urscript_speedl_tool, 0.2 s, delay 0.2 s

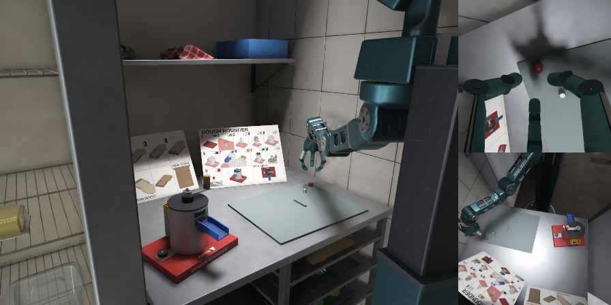R 388 491 1380, 3 99 12, -26 12 -96, 43, tips 0 -29 152, 26 15 153, -26 15 152. Base. Camera 601, 0 29 96, 100 1 0

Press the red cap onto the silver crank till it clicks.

speedl(in_tool([0.000, 0.009, 0.071, 0.00, 0.00, 0.00]), a=5)
rq_move(182)
set_thumb([0.000, 0.000, 0.000])
set_index([0.000, 0.000, 0.000])
set_middle([0.000, 0.000, 0.000])
set_base([0.000, 0.000, 0.00])
